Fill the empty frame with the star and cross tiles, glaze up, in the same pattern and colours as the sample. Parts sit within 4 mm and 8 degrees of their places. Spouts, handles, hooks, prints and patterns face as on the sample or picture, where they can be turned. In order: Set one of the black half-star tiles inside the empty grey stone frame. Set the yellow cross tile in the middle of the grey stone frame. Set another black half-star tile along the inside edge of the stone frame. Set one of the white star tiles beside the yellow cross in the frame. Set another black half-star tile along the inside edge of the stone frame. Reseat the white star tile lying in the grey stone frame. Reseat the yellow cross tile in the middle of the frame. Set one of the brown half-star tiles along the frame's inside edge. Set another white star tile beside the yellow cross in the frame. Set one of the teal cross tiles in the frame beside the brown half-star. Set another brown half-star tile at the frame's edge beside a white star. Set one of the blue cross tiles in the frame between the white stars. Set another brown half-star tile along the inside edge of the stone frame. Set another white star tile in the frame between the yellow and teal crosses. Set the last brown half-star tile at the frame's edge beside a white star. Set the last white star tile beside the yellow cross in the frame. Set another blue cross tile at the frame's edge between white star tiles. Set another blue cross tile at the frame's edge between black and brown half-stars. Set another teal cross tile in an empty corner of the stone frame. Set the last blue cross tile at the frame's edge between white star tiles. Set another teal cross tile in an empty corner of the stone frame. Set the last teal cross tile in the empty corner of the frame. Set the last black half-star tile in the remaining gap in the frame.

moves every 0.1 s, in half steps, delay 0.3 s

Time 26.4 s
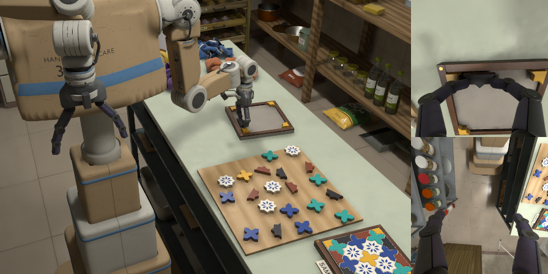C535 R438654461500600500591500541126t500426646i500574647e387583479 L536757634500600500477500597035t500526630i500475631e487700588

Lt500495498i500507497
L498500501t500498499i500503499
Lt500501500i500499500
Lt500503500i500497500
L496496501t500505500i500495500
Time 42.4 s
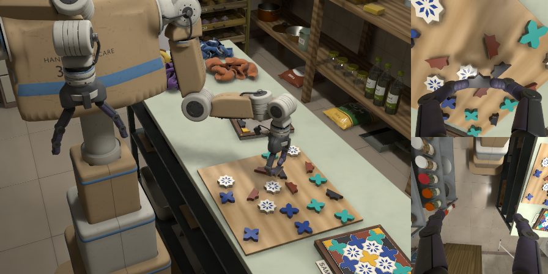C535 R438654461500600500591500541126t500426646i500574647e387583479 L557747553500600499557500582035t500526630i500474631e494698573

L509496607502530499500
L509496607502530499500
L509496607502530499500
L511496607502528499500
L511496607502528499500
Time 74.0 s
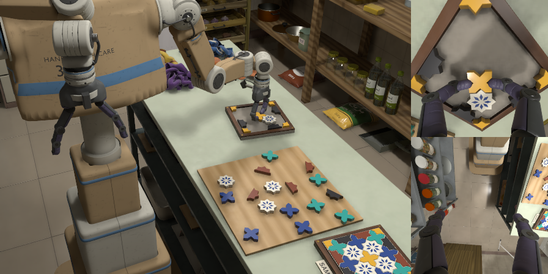C535 R438654461500600500591500541126t500426646i500574647e387583479 L553759646500600500552500585027t500523630i500479631e502694607

L499480498t500501500i500498500
L500472494t500499500
L500470479500494500500
L503470460500488500500t500504500i500495500
L510474431500484500500t500505500i500494500
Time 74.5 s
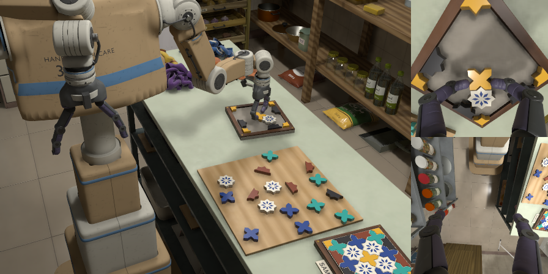C535 R438654461500600500591500541126t500426646i500574647e387583479 L553756645500600500552500585035t500527630i500475631e503694606

L515482411498478501500
L516488400498476501500
L514494401500476500500
L514496401498474501500
L514498401498474501500
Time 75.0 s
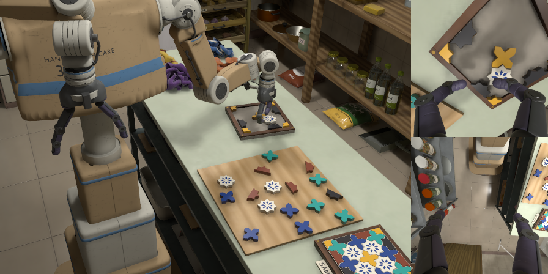C535 R438654461500600500591500541126t500426646i500574647e387583479 L556750628500600500539500592045t500531630i500470631e504696593

L515498398498474499500
L516498400498476499500
L517496398498476501500
L514498401498476501500
L514498401498474499500
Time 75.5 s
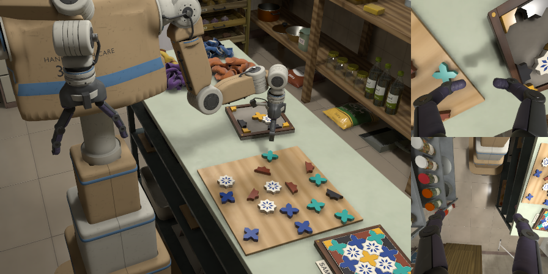C535 R438654461500600500591500541126t500426646i500574647e387583479 L561750601500600500516500599046t500531630i500469631e499698582

L515496403499474498500
L516496402500476500500
L516498402498476501500
L516500400498474499500
L515504403498474499500
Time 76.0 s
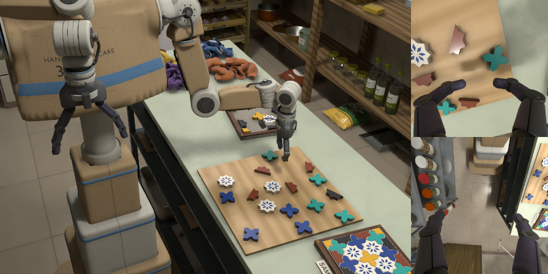C535 R438654461500600500591500541126t500426646i500574647e387583479 L566750573500600501492499600046t500531630i500469631e499698579

L512512418498480499500
L510518437498484499500
L505518459498488499500
L502516477
L501512489498498501500
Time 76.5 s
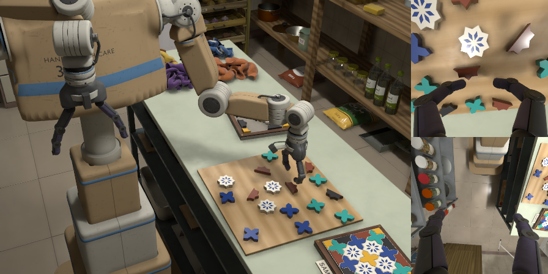C535 R438654461500600500591500541126t500426646i500574647e387583479 L570753548500600501471499596046t500531630i500469631e507695574

L499508496
L496504501
L497500503499500498500
hold
hold
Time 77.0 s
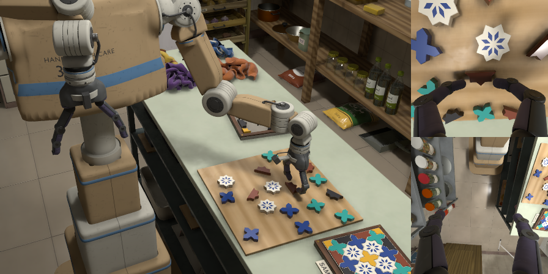C535 R438654461500600500591500541126t500426646i500574647e387583479 L571757543500600500467500594046t500531630i500469631e511693573

L497498503
L497500503
L497502503
L497504503t500493500i500506500
L496502501
L496500501t500494500
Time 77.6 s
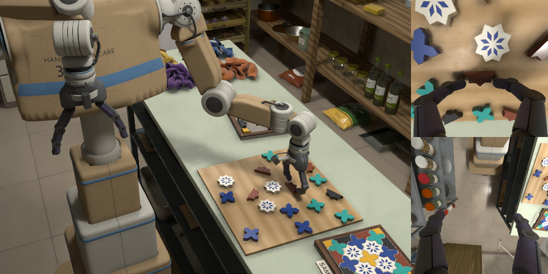C535 R438654461500600500591500541126t500426646i500574647e387583479 L571758543500600500467500594046t500531630i500469631e510693573

Lt500501500i500501500
Lt500500499i500505498
Lt500498498i500506497
L498496501t500497499i500506498
L498490501
L499482502
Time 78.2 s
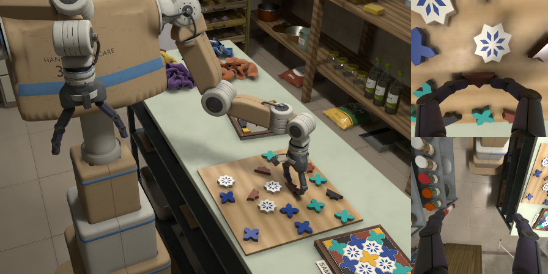C535 R438654461500600500591500541126t500426646i500574647e387583479 L571759543500600500467500594037t500527630i500474631e510693574

L497474505t500496499i500505498
L494468510i500506498
L490464525t500495498i500507497
L488464545t500494498i500508497
L482470569500502500500
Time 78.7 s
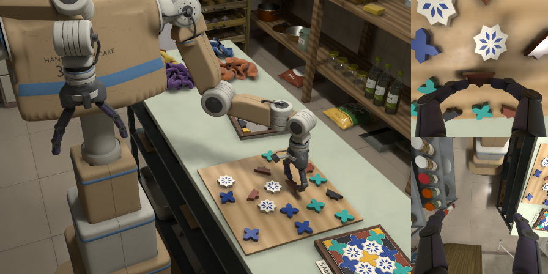C535 R438654461500600500591500541126t500426646i500574647e387583479 L571756544500600500467500594035t500526630i500475630e510694573

L480474591t500493497i500510496
L475480598501502502500
L475488596502504501500
L473494597
L472496595502502499500
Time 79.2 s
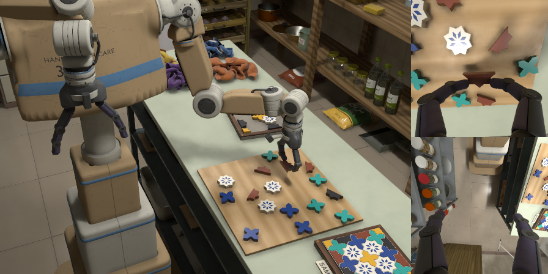C535 R438654461500600500591500541126t500426646i500574647e387583479 L567748561501600499468501595035t500526630i500474630e502697576

L470496595500502500500
L468496596500502500500
L468498594502502499500
L467498592502504499500
L464498593
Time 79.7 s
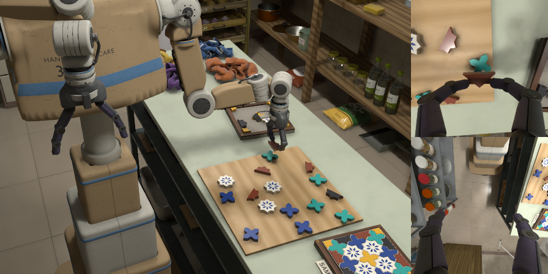C535 R438654461500600500591500541126t500426646i500574647e387583479 L560747587500600499470501595035t500526630i500474630e495699578

L463496591502502501500
L461496592502502501500
L457498593
L457498591502502499500
L457496591502504499500
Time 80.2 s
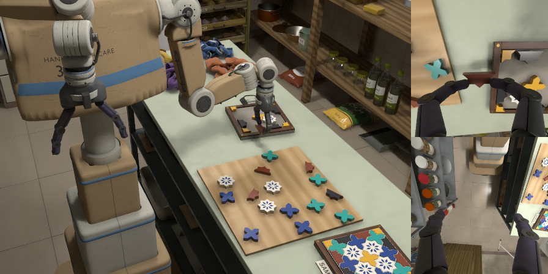C535 R438654461500600500591500541126t500426646i500574647e387583479 L550747612500600499473501596035t500526630i500474630e493699580

L455496591
L456498587502502501500
L460508573
L468516557500502500500
L478518539
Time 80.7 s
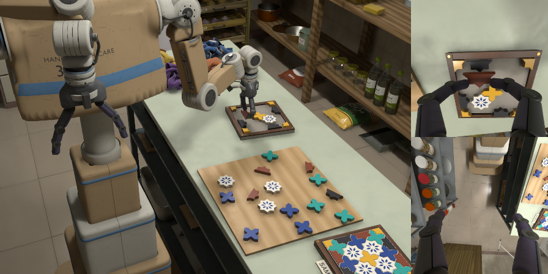C535 R438654461500600500591500541126t500426646i500574647e387583479 L539748637501600499475501597035t500526630i500474630e495699587

L486518525
L493514510
L496510501
L498504501502500499500
hold
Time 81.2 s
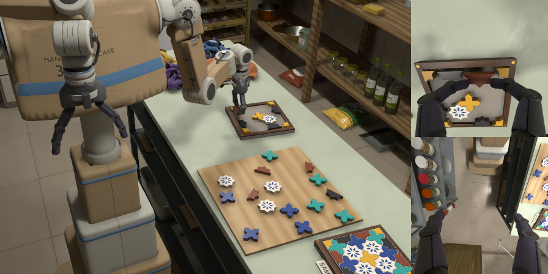C535 R438654461500600500591500541126t500426646i500574647e387583479 L533753649500600499476501597035t500526630i500474630e495698594

Li500509497
L498498501
hold
hold
L496502501500498500500
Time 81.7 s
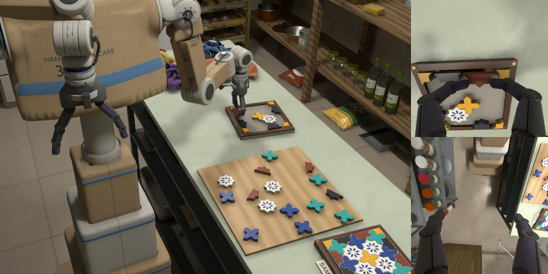C535 R438654461500600500591500541126t500426646i500574647e387583479 L533754649500600500476500597035t500526630i500474631e494699595

L497508503
L499512502
L498512501
L498508501
L498504501
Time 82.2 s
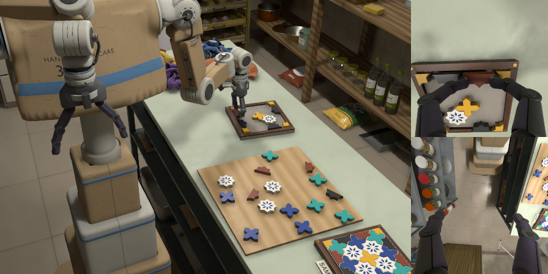C535 R438654461500600500591500541126t500426646i500574647e387583479 L532756649500600500475500597035t500526630i500474631e493699595

hold
hold
L498500501t500495498i500508498
L498502501t500498499i500503499
Lt500501500i500499500
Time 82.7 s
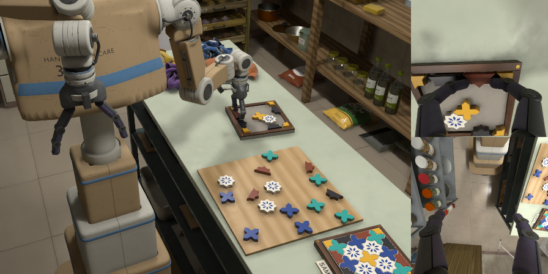C535 R438654461500600500591500541126t500426646i500574647e387583479 L532758649500600500475500597035t500526630i500474631e492699596

Lt500503500i500496500
L498496501t500504500
L498492501
L498482501
L501472496
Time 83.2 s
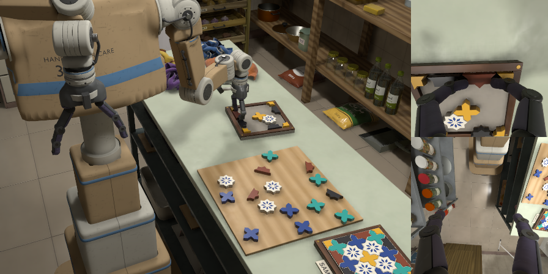C535 R438654461500600500591500541126t500426646i500574647e387583479 L533758649500600500475500597038t500527630i500473630e492699596

L509468481
L517470464t500503501i500496502
L529478438t500504502
L540486418498498501500
L543492409
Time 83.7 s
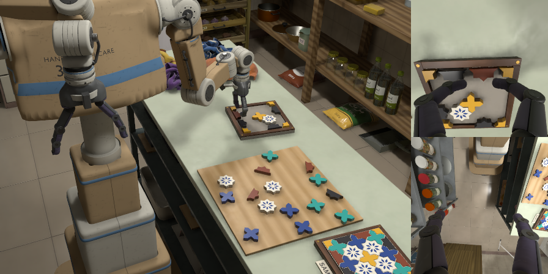C535 R438654461500600500591500541126t500426646i500574647e387583479 L534752646500600500475500597043t500530630i500470631e494699594

L541496410
L539498410
L535498409
L531496410
L529498409
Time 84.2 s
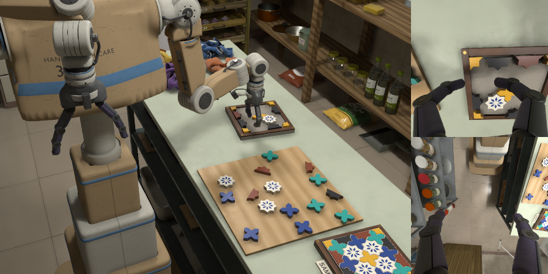C535 R438654461500600500591500541126t500426646i500574647e387583479 L545750623500600500475500597050t500534632i500467632e492699585

L526498406
L520496407499498498500
L516496408
L512498408
L507498405
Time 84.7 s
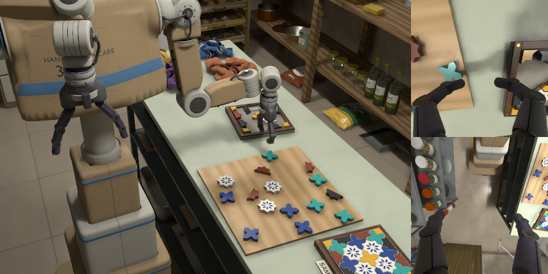C535 R438654461500600500591500541126t500426646i500574647e387583479 L554750598500600501474499597050t500534632i500467632e490700581

L501496406
L496496404
L492496405
L490496403498498501500
L486496404
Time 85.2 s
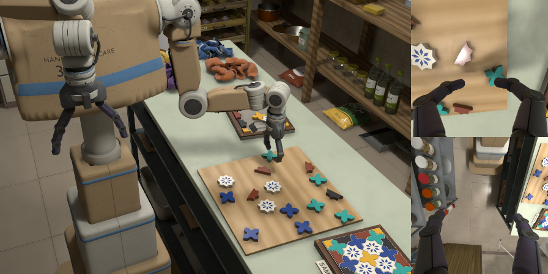C535 R438654461500600500591500541126t500426646i500574647e387583479 L557750572500600501474499596050t500534632i500467632e490700579

L482498403
L478498404
L477498403
L476502405
L478510419
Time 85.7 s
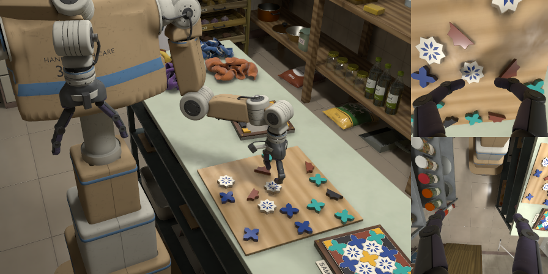C535 R438654461500600500591500541126t500426646i500574647e387583479 L553750545500600501473499596050t500534632i500467632e493699576

L481516439
L487518460
L491516475
L495512489
L498508499
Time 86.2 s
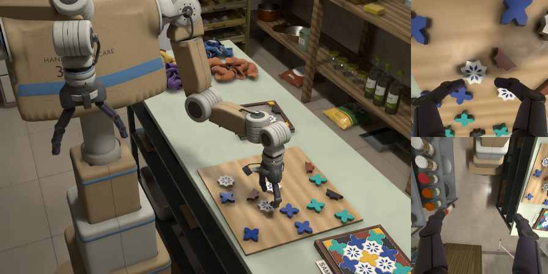C535 R438654461500600500591500541126t500426646i500574647e387583479 L548754523500600501473499596050t500534632i500467632e498696569

L498504501498498499500
hold
L497498503
hold
hold
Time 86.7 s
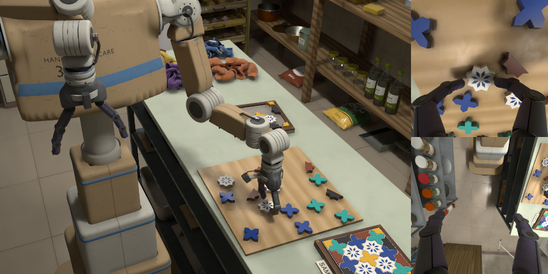C535 R438654461500600500591500541126t500426646i500574647e387583479 L548757520500600500472500596050t500534632i500467632e499696568

hold
L497498503
L497500505
L497504503
L497506503t500495498i500505498
L498504501
L498502501
